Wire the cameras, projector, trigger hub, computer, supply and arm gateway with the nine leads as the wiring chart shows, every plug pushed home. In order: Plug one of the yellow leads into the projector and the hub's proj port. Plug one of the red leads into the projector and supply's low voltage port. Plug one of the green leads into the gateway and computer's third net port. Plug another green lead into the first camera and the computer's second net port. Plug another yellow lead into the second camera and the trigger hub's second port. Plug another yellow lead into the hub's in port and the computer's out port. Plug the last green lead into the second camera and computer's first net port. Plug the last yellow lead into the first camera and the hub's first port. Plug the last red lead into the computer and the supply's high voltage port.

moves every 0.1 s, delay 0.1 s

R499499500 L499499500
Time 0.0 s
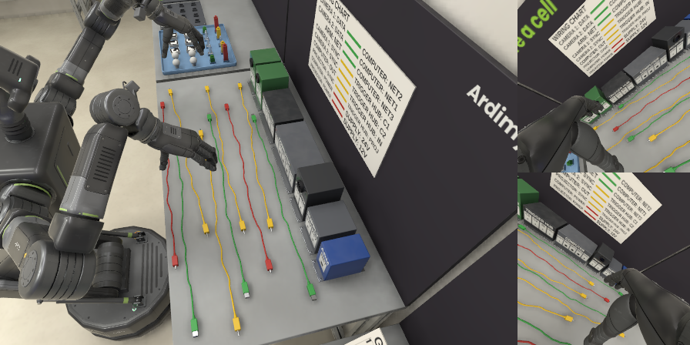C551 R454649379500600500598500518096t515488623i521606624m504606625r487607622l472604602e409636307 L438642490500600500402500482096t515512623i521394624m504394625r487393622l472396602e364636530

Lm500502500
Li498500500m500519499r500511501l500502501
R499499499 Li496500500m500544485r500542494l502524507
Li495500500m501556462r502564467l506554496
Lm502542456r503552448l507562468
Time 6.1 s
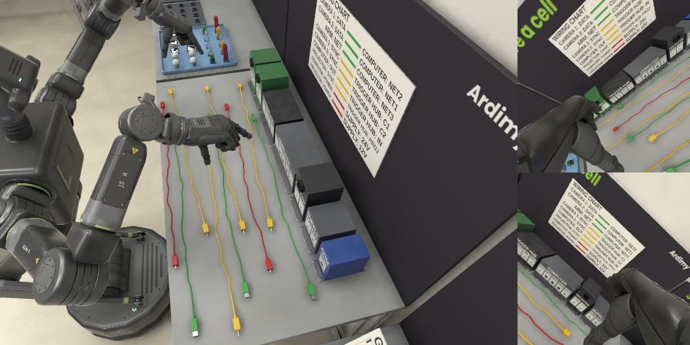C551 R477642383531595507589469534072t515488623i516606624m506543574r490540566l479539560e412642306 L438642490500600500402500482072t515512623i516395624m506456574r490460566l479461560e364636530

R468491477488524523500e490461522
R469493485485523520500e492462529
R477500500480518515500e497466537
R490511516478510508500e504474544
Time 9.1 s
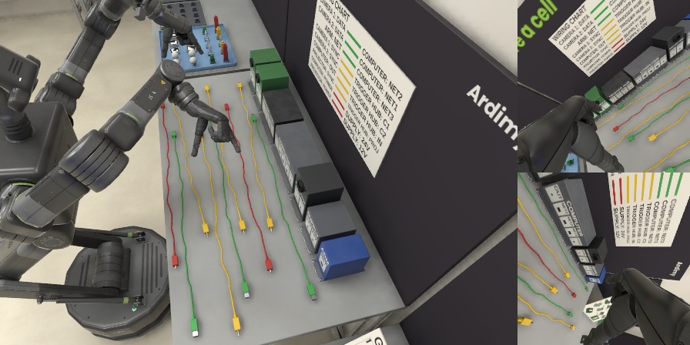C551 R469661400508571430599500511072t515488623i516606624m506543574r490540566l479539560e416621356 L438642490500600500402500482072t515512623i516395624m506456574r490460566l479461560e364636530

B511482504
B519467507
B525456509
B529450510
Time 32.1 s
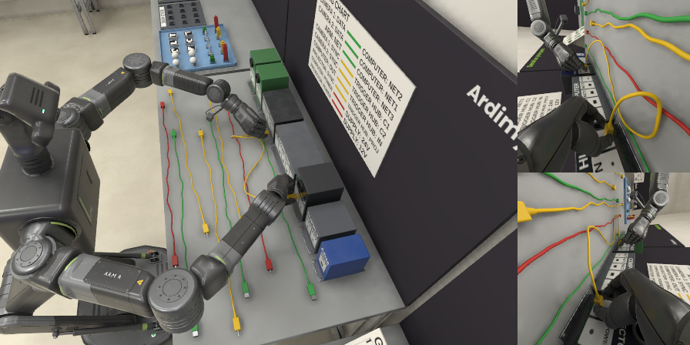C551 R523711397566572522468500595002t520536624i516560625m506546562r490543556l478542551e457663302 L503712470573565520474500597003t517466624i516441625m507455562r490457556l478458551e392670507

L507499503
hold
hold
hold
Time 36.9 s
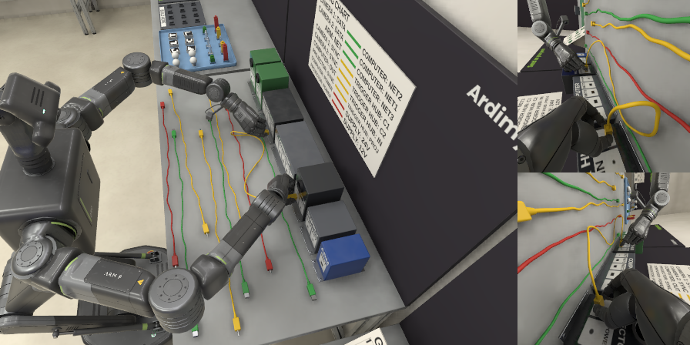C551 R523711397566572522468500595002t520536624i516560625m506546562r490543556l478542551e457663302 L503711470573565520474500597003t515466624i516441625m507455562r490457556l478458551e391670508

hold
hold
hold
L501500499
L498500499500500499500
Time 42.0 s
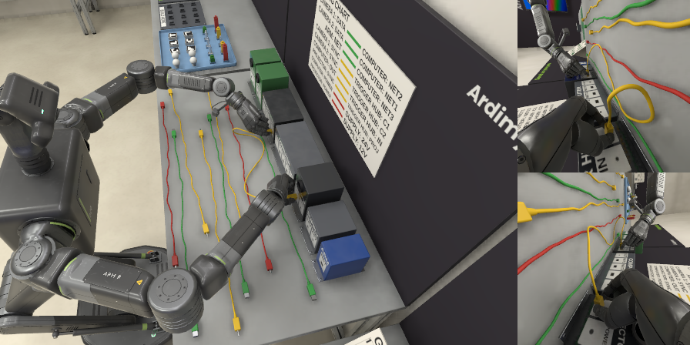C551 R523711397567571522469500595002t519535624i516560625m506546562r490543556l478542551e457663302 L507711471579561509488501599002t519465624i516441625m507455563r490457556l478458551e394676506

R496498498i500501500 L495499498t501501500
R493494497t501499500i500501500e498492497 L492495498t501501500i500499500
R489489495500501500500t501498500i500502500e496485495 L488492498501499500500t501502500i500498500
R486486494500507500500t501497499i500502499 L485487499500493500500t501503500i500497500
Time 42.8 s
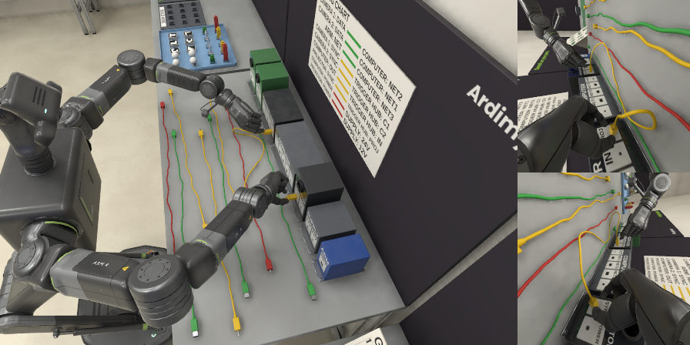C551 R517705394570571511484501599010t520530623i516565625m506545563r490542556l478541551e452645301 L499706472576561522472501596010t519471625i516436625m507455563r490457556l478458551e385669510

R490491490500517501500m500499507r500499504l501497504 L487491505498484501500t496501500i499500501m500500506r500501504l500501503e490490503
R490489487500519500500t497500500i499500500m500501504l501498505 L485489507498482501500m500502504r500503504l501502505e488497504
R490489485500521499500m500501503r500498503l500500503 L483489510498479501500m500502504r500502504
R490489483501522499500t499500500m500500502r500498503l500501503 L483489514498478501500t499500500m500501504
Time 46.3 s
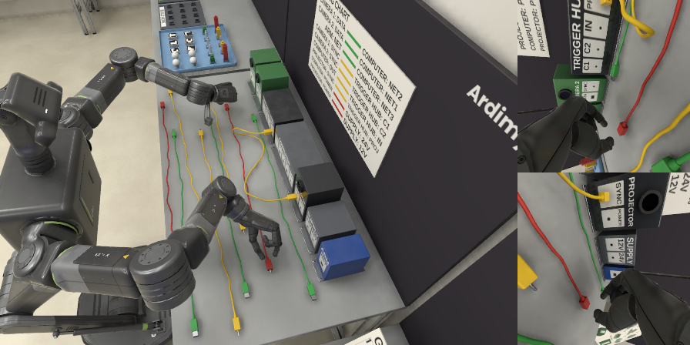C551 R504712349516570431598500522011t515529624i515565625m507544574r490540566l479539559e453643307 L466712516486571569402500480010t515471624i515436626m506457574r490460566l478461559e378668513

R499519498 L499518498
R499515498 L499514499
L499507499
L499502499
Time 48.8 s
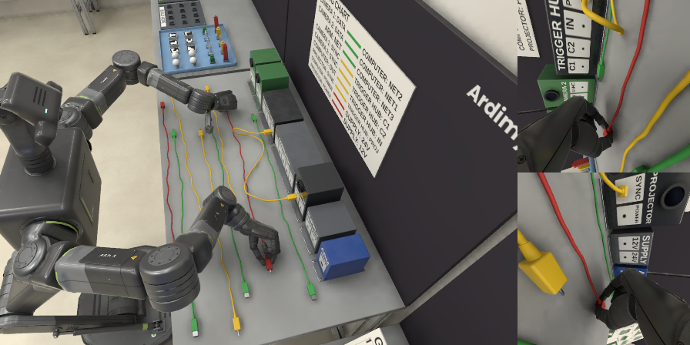C551 R503720348516571431598499522003t515534624i516559625m507544571r490540563l479539557e455647308 L466720516486571569402500480003t515467624i516442625m506457571r490460562l479460556e379671513

Rm500500497r500500497l501501498 Lm500500497r500500497l500500498
Rm500500497l500500498
R500499499m500500497r500501497l500500498 Lm500500497r500499497l500499498
R500493500 L500492496
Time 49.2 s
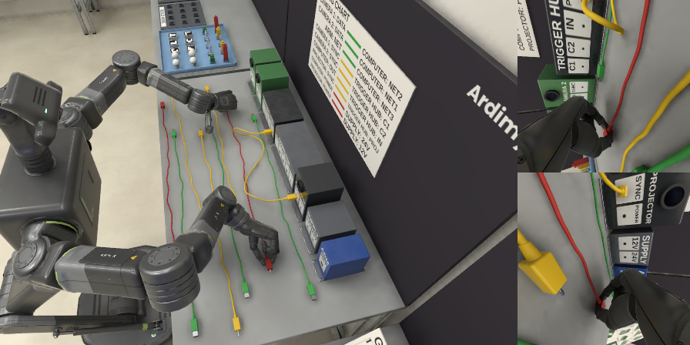C551 R503720348516571431598499522003t515534624i516559625m507544567r490540559l479540554e455647308 L466720516486571569402500480003t515467624i516442625m507456567r490460559l479460553e379671513

R500484500m500500497r500501498l500501498 L502484492m500500497l500499498
R499476500500495500500 L504476483500505500500
R498473500500489500500 L506473474500511500500m500499498r500499499l500499499
R498474500500483500500m500501499r499501499l500501499e487484478 L509473463500517500500
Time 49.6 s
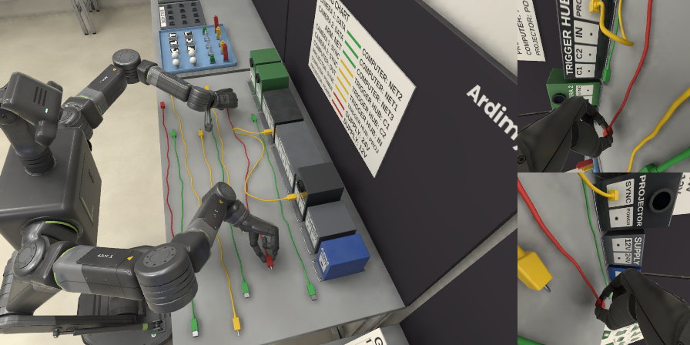C551 R504714348518571432597500526003t515534624i516559625m507544564r490541557l478541552e454645307 L467714512489571570401500484003t515467624i516442625m507456564r490459557l478459551e380669512

R498475500500480500500e485485474 L511475455500520500500e507489497
R499478500500479500500e484489471 L514478448500521500500r499498499e512488494
R500480499500479500500e485495470 L516481445500520500500
R501484499501480500500e486501470 L516485443500519500500
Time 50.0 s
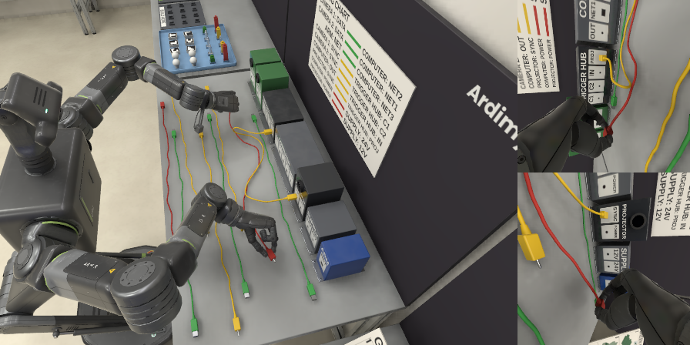C551 R504706349535570438587500549003t515534624i516559625m507545563r490542556l478542551e448639297 L472705495506571571400500509004t515467624i516442625m507455563r490457556l478458551e382666512

R501486499501481500500e488510469 L517487442500518500500
R500487499500483500500e488510470 L517488443500517500500
R501487498500483500500e487508473 L518490442500517500500
R500489498500484500500e487504479 L517492442500516500500
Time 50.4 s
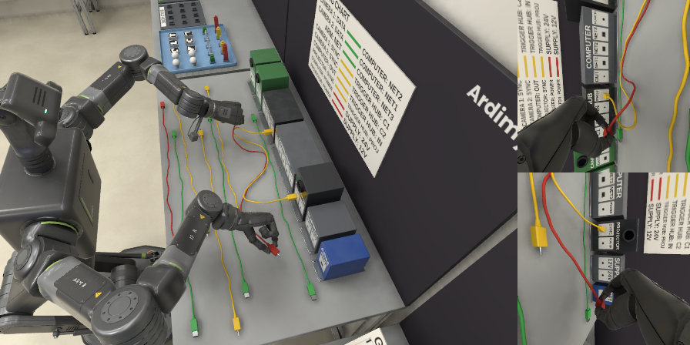C551 R505700349549571449573500569003t515534624i516559625m507545563r490542556l478542551e444641286 L480701473522570567405500532004t515467624i516442625m507455563r490457556l478458551e391663507

R501490499500484500500 L517493442500516500500
R501492499500484500500t503517494r500501499 L517494442500516500500
R501492499500484500500 L518496443500516500500e530496476
R501492499501484500500 L518498443499515500500e529496475
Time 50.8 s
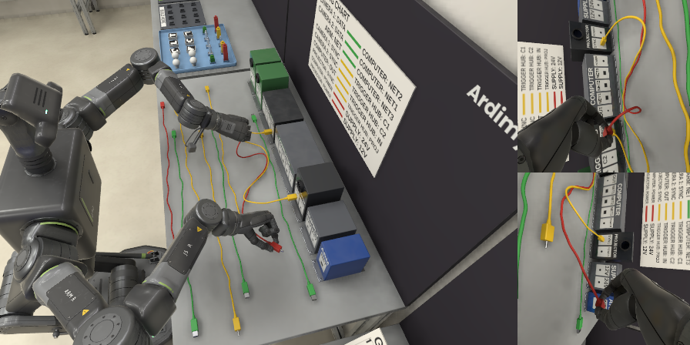C551 R506697350559570460557500583003t516534624i516559625m507545563r490542556l478542551e439643278 L487699451536570562414499551004t515467624i516442625m507455563r490457556l478458551e403661500

R501493499501485500500 L518499443499516499500e528497473
R502495499500484500500 L518500443499516499500
R502495500500484500500 L519501444500516499500
R502496500500483500500e492511487 L519502445500516500500
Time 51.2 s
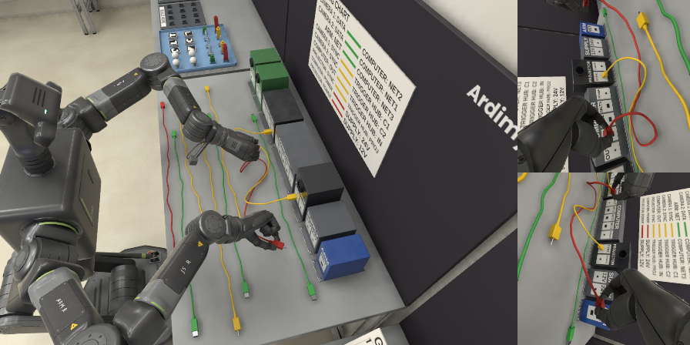C551 R507695350565571473538500592003t516534624i516559625m507545563r490543556l478542551e434644272 L495699429548570553426500567004t515467624i516442625m507455563r490457556l478458551e414660490

R502497500500483500500e493512488 L520504445500517500500
R503499499500482500500 L520505446499518500500
R504499500500481500500e496511492 L521507447499519500500e520506469
R507501500500480500500e499513494 L522508449499521500500e517506471
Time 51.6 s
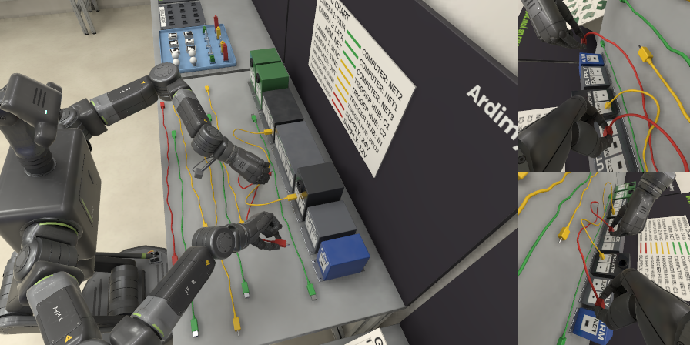C551 R509695350570571488516500599003t516534624i516559625m507545563r490543556l478542551e431648267 L503701408557571541443499582004t515467624i516442625m507455563r490457556l478458551e423661478

R508503500500479500500 L523510453500522499500e516507470
R510506501500478499500 L522513460500522499500e513509474
R511508502500478499500 L522514468499522499500
R513511503500483499500 L521515479499516500500
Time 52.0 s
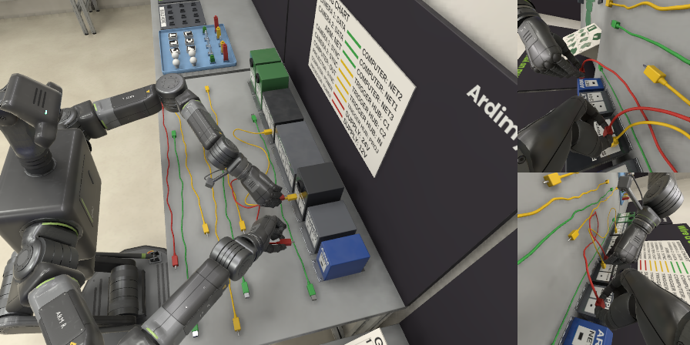C551 R513697351570571508490500599003t516534624i516559625m507545563r490543556l478542551e431653266 L512705389566571524467499594004t515467624i516442625m507455563r490457556l478458551e429663466

R513512504 L519515489499508499500
R509509504500497500500 L512511496
R503504503 L505505500
Lt504482494i503516494
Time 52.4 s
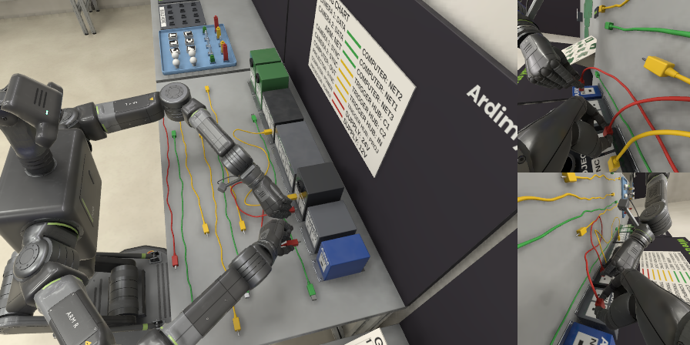C551 R517701352569571516478500598003t516534624i516559625m507545563r490543556l478542551e435659268 L519711384569571516478500597004t515467624i516442625m507455563r490457556l478458551e432667460

hold
hold
hold
hold
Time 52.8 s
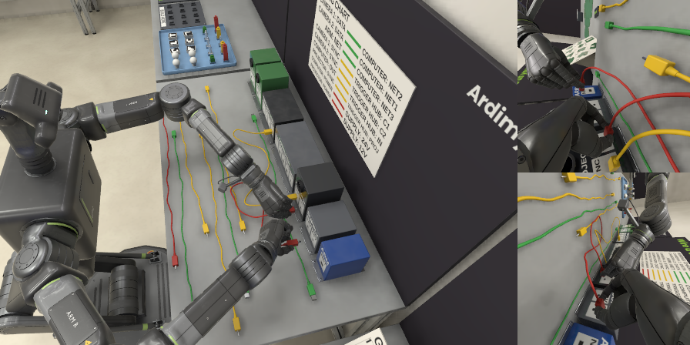C551 R517701352569571516478500598003t516534624i516559625m507545563r490543556l478542551e436659268 L519711384569570516477500597004t516467624i517442625m507455563r490457556l478458551e432668460

R499498501 L499500502
hold
L498499502
R498498502
hold
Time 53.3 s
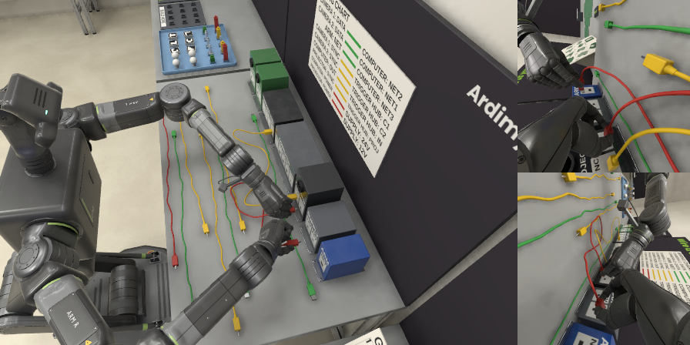C551 R517701352569571516478500598003t516534624i516559625m507545563r490543556l478542551e436659268 L519711385569570516477500597004t516467624i517442625m507455563r490457556l478458551e432668460

hold
hold
hold
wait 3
L502498501500501500500
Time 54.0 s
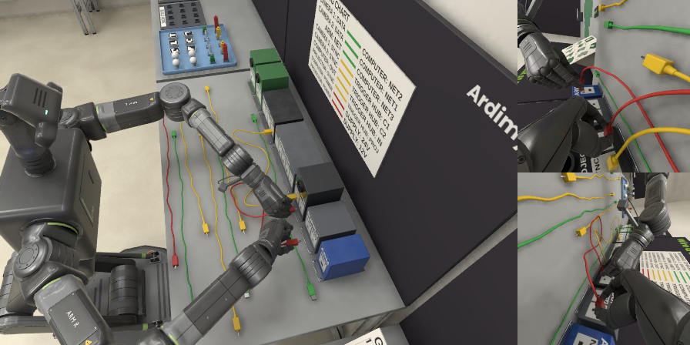C551 R517701352569571516478500598003t516534624i516559625m507545563r490543556l478542551e436659268 L519711385569570516477500597004t516467624i517442625m507455563r490457556l478458551e432668460

L505497502500502499500
L508497502
L507498503
L505499502
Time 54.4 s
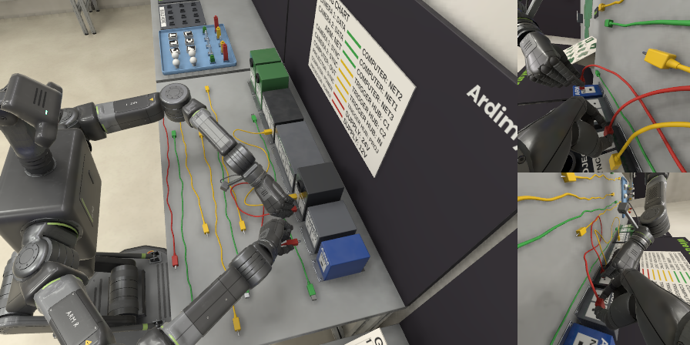C551 R517701352569571516478500598003t516534624i516559625m507545563r490543556l478542551e436659268 L521711385570570515479500598004t516467624i517442625m507455563r490457556l478458551e432668459

L504499502
hold
hold
R500499501 Lt500483494
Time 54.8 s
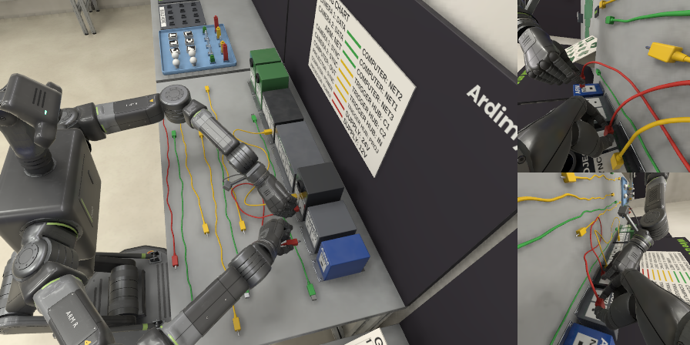C551 R517701352569571516478500598003t516534624i516559625m507545563r490543556l478542551e436659268 L523710385570570515479500598004t518467624i517442625m507455563r490457556l478458551e432668458

hold
hold
L500500505500506500500
L500500507500512500500t501474489i504524489r500500501
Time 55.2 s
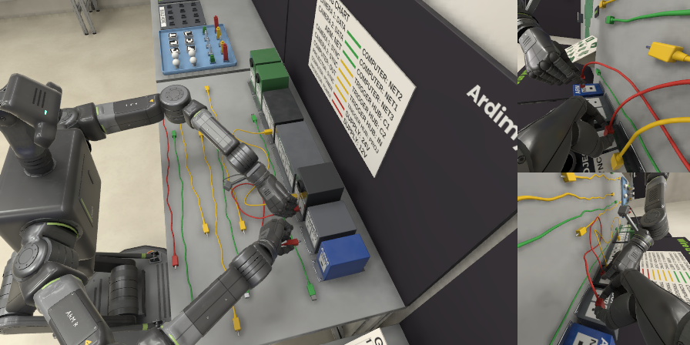C551 R517701352569571516478500598003t516534624i516559625m507545563r490543556l478542551e436659269 L523710385570570515479500598003t518467624i517442625m507455563r490457556l478458551e432668458

L501500508500511500500t502467485i506531484
L503499507500507499500t502466484i506532483
L504499506500504499500t502467484r500500499
L506499506500504499500
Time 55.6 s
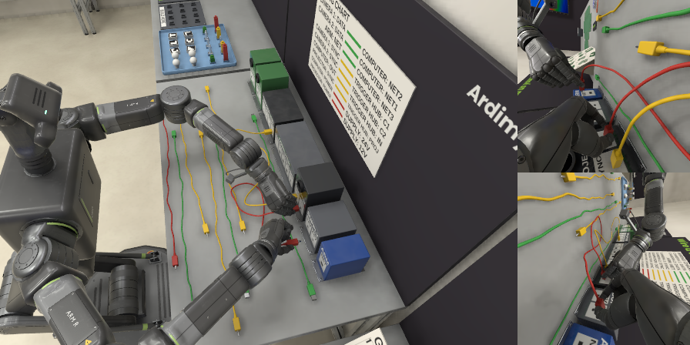C551 R517701352569571516478500598003t516534624i516559625m507545563r490543556l478542551e436659269 L523710386571570506492500600002t518466624i516442625m507455563r490457557l478458551e432671460

L507500506500503500500
L507500506500503500500
L507500506
L507500506500501499500
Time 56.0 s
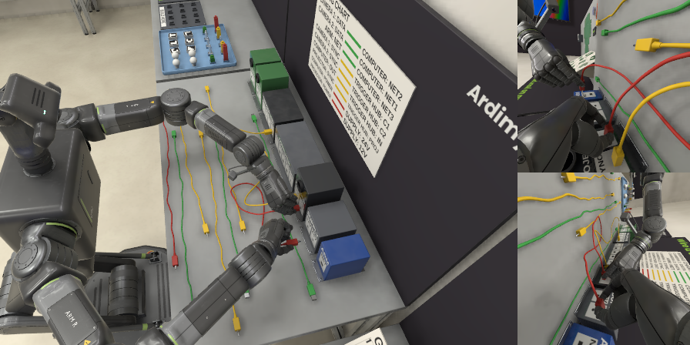C551 R517701352569570516478500598003t516534624i516559625m507545563r490543556l478542551e436659269 L523710386571570502497500600002t519465624i516441625m507455563r490457556l478458551e432673460

L508500506500501499500t499468485i506533483
hold
L508501506t500469485i506534482
L509501506
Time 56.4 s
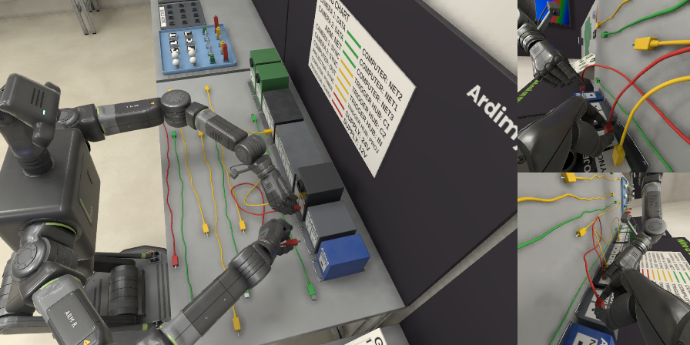C551 R517701352569570516478500598003t516534624i516559625m507545563r490543556l478542551e436659269 L524710386571570500499500600002t519465623i516441626m507455563r490457556l478458551e432674460

hold
L509501506
hold
L507500506
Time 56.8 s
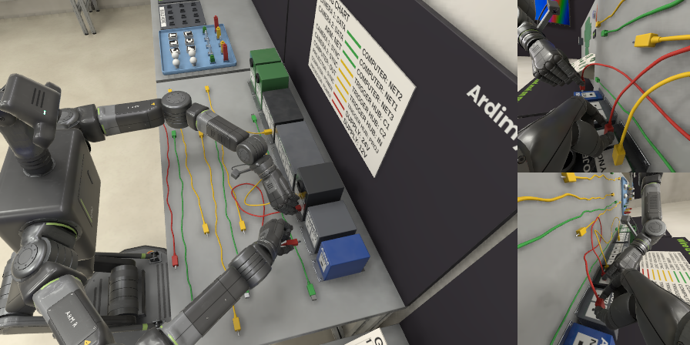C551 R517701352569571516478500598003t516534624i516559625m507545563r490543556l478542551e436659269 L525710386571571500499500600001t520464623i516441626m507455563r490457556l478458551e432675459

hold
hold
hold
L500500502t499481493i503522491
L495499500t500497499i501504499e499493504
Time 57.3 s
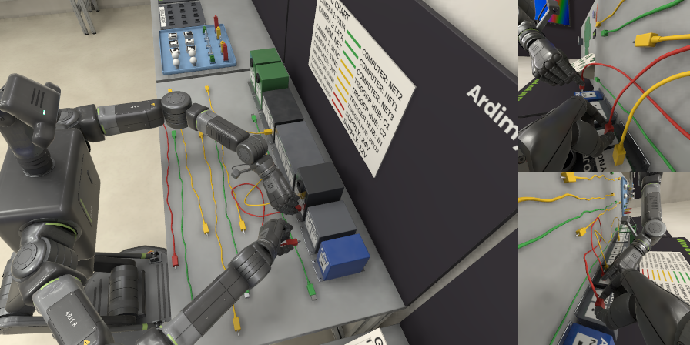C551 R517701352569570516478500598003t516534624i516559625m507545563r490543556l478542551e436659269 L525710386571571500500500600001t521464623i516441626m507455563r490457556l478458551e432675459

R500499501 L495499500t500501500i500499500
R498498500 L495497500t501501500i501499500
L491494500t501501500i500499500
R497498500 L487489501t501502500i500498500
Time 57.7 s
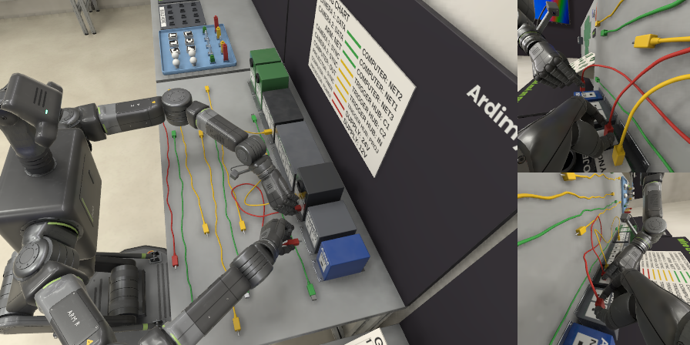C551 R518701352569571516478500598003t516534624i516559625m507545563r490543556l478542551e436659269 L524710386571570501498500600005t520466624i516438626m507455563r490457556l478458551e432673460

L479481502500497500500t500503499i500497499
R499499503 L472474505500493500500
R498499507 L464469512500489500500t498502500m500500503r500502504l500501503
R497500511 L459469520500487500500t496501501i499500500m500502507r500501503
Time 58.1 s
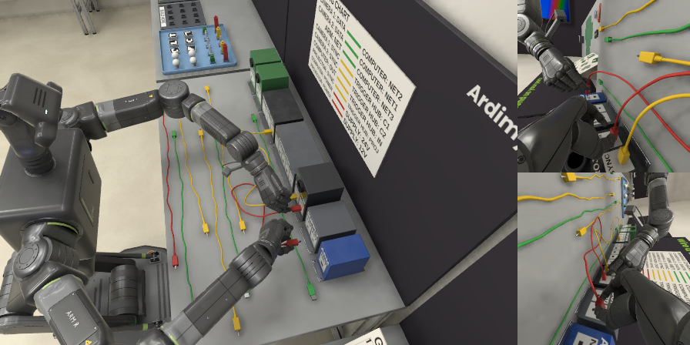C551 R517701352569571516478500598003t516534624i516559625m507545563r490543556l478542551e436659268 L517704387571570504495500600009t521469623i516435625m507455563r490457556l478458551e430667465

R495502520 L458473529500486500500t496501501m500502508r500502507l501502506
R496505528 L460478533500486501500t497501501m500500507l500501503e477479532
R502511533 L467484534500486501500t498501501r500500504l500500503
R510517531e522499527 L474489529500487501500m500500502r500500502l500500502
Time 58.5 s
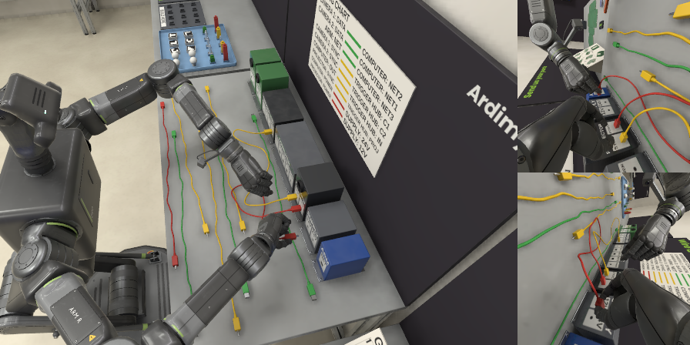C551 R516702358569571516478500598003t516534624i516559625m507545563r490543556l478542551e438657272 L502694397570569516478500598009t517471624i515435625m507457571r490459562l478460556e422656478

R516522523e520504525 L484494519500490501500t499500500m499500502r500500502
R518521514 L492497510500494501500
R512514506 L496497503r500500502l501500501
hold
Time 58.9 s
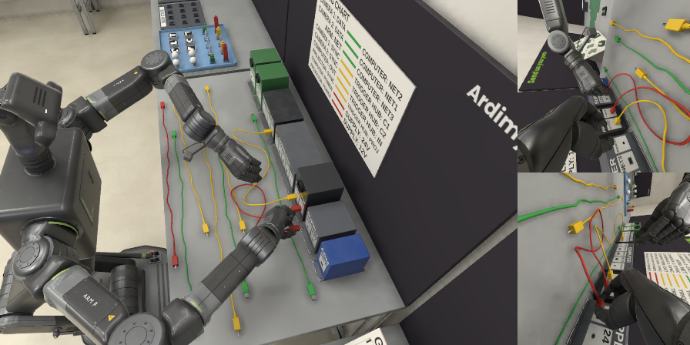C551 R522710368569571515478500598003t516534624i516559625m507545563r490543556l478542551e446658280 L496691405567570525465500594010t515471624i515435625m506457574r490459565l478460558e417653484

hold
Ll500501501
hold
hold
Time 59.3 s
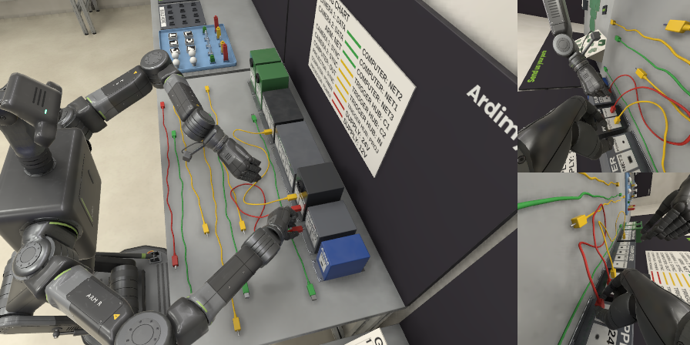C551 R523711368569571516478500598003t516534624i516559625m507545563r490543556l478542551e446660281 L495691405567570525465500594010t515471624i515435625m506457574r490459566l479460559e417653484

hold
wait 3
R500497501499498499500 L499499501
R502496501499497499500
R504496502
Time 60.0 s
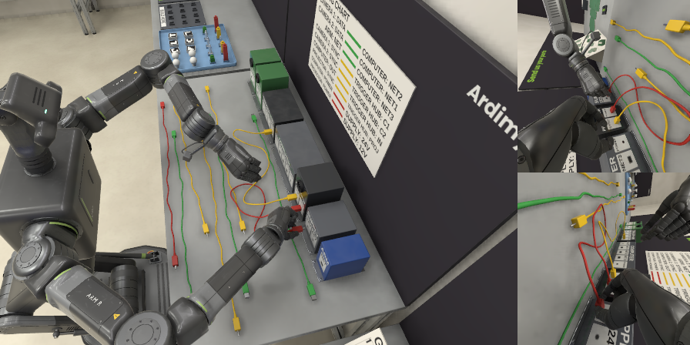C551 R523711368569570516478500597003t516534624i516559625m507545563r490543556l478542551e446660281 L495691405567570525465500594010t515471624i515435625m506457574r490459566l478461560e417653484

R505498503
R505498503
R504498502
hold
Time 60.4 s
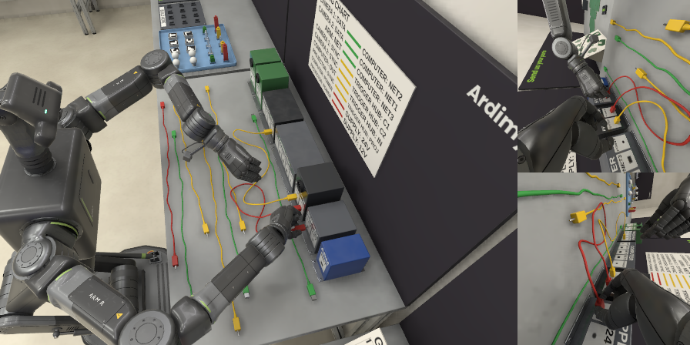C551 R525711369569570517476501597003t516534624i516559625m507545563r490543556l478542551e448661283 L495691405567570525465500594010t515471624i515435625m506457574r490459566l478461560e417653484

hold
hold
R502499499500496499500t501520493i503480493
R503499498500493499500t502530487i505471486r500500501
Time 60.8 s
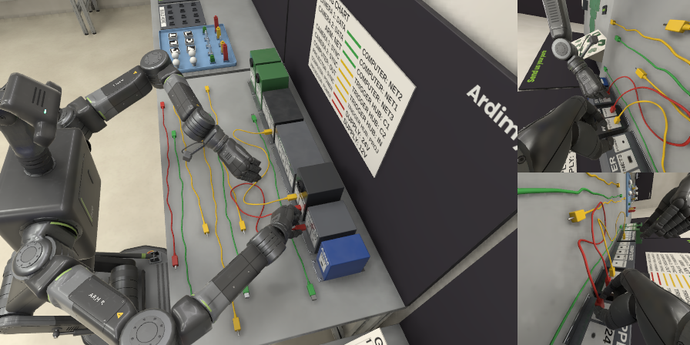C551 R526711369569570517475501597003t517534624i516559625m507545563r490543556l478542551e448662283 L495691405567570525465500594010t515471624i515435625m506457574r490459566l478461560e417653484

R505499497500493500500t502533485i505468484
R505499499500495500500t502533484i505468483
R506499500500496500500r500501500
R507499500500497499500
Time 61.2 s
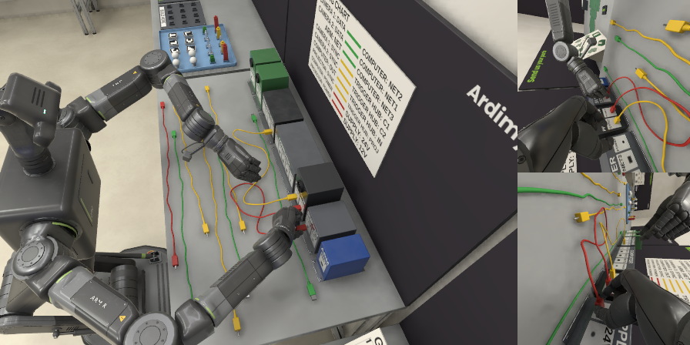C551 R526711368567571523467500594002t517535624i516559625m507545563r490543556l478542551e448666283 L495691405567570525465500594010t515471624i515435625m506457574r490459566l478461560e417653484

R508499500500497499500
R508499500500498499500
R509499500500499499500
R509499500500499499500
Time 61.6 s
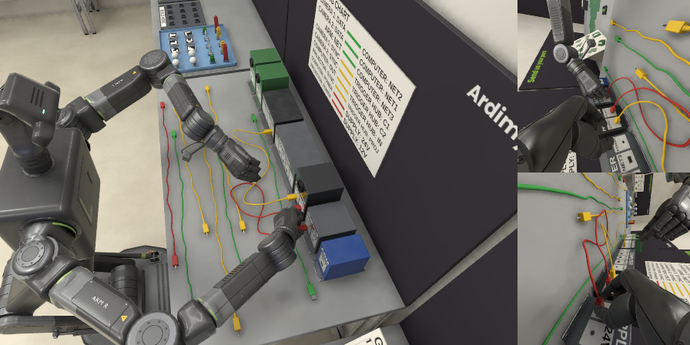C551 R527711368566571526463500593002t518536624i516560625m507545563r490543556l478542551e449668284 L495691405567570525465500594010t515471624i515435625m506457574r490459566l478461560e417653484

R509499501
R510499501
R510500501
R511500500
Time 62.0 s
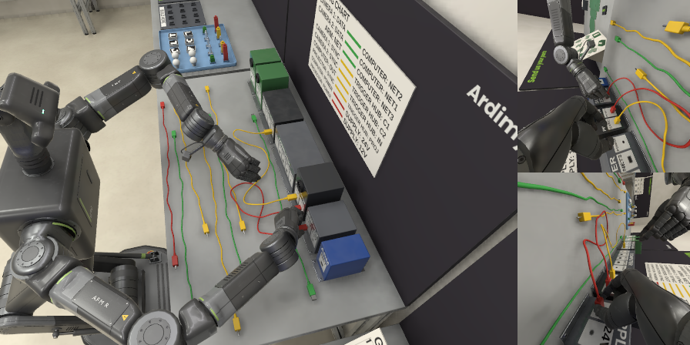C551 R528710368565571527461500592001t519536623i516560625m507545563r490543556l478542551e450668285 L495691405567570525465500594010t515471624i515435625m506457574r490459566l478461560e417653484

R509500500
R508498500
R508499500
R509499501
hold
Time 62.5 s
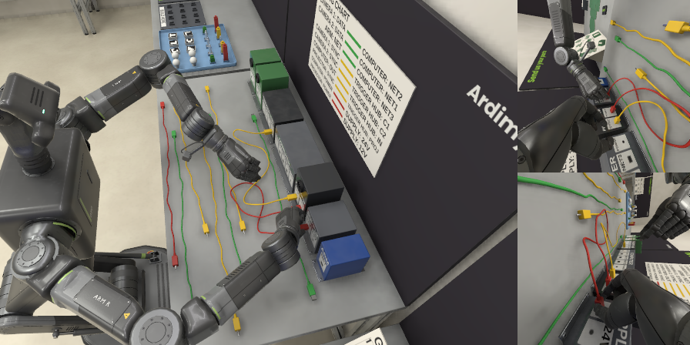C551 R528711369565571527461501592001t520537623i516561626m507545563r490543556l478542551e450669286 L495691405567570525465500594010t515471624i515435625m506457574r490459566l478461560e417653484

hold
R501499500t499523490i504473488
R495498500t499508497i501490497
R494498500t500499500i500501500
R494497499 L498498500500499499500
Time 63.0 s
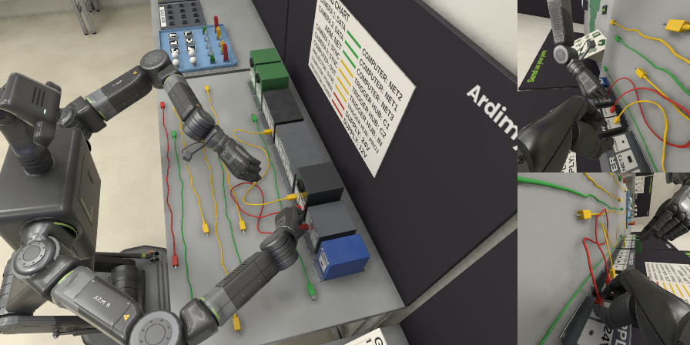C551 R528711369566570526462501593003t519535623i516561626m507545563r490543556l478542551e450668285 L495692405567570525465500594010t515471624i515435625m506457574r490459566l478461560e417653484

R492493498t501499500i500502500e497494495 L497496501500496499500
R488489496500501500500t501499500i500502500e495491492 L497495502500492499500
R486485494500508500500t500498500i499503500e490482487 L498495505500487499500
R485483492500516500500e487473486 L499496508499484499500
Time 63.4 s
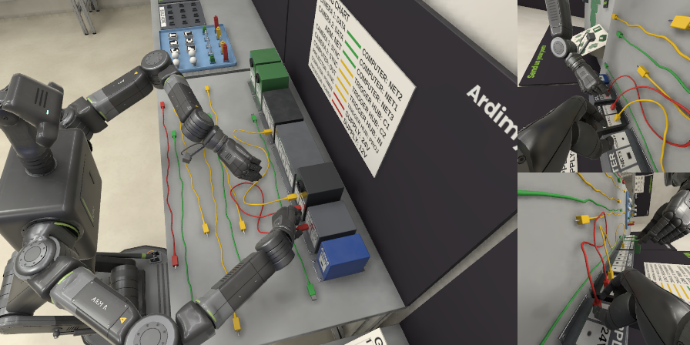C551 R525708368566570526463501593006t520534624i516564626m507545563r490543556l478542551e448666282 L495691406565570530458500591010t515471624i515435625m506457574r490459566l478461560e418653483

R486483492501521499500t498497500i500501499m500499505r500500503l500500502e486462489 L499498514499483500500
R486485491501522499500t497497500i500499499m500499507r500498506l501498505 L498500519499484500500
R488487490501521500500t496497501m500499504r500499504l501497505 L498501524500484500500
R490488490501520500500m500498504r500498505l501498505e489469500 L498502527500485499500
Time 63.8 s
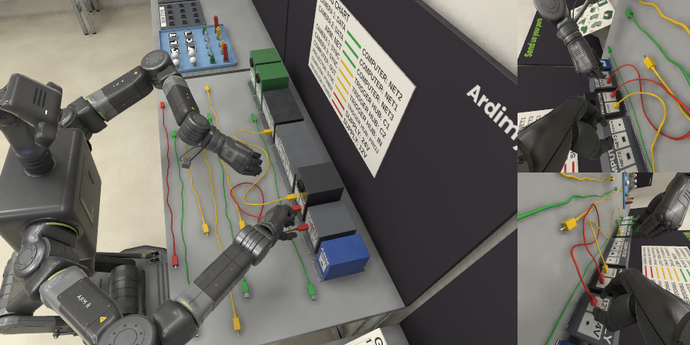C551 R521703363572569508489500599009t518530624i516565625m507544568r490542560l478541554e443653278 L495690412558570542440501580010t515471624i515435625m506457574r490459566l478461560e418652481

R492490488501520501500m499499504r500498503l500500503e493492495 L498503531500484499500
R494491486501521500500t499500500m499499504r500498503l500500502e496508491 L497504535500484499500
R497491483501523500500r500500502l500500502e498511492 L496505541500483500500
R499492483501523499500m500501502r500500502 L496506545500483500500
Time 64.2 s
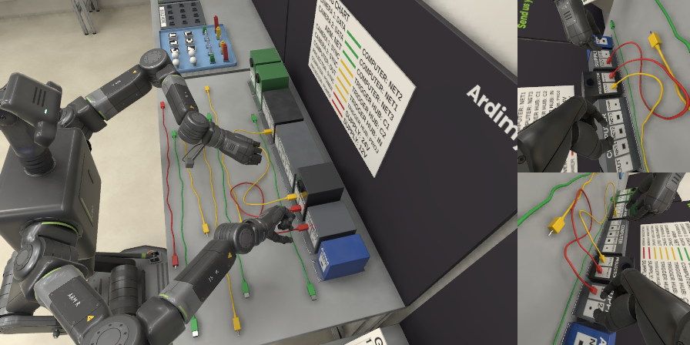C551 R518700358571570490515499599010t516529625i516565625m506542572r490540564l478540558e439647276 L494692424549569553425502566010t515471624i515435625m506457574r490459566l478461560e417652484

R500493482501523499500 L495506550500483499500
R501495481501522499500 L495507554500483499500e484505519
R502497479500522499500 L494507557499483499500e481505521
R504498478500522500500m500500501 L495506559499483500500e480503520
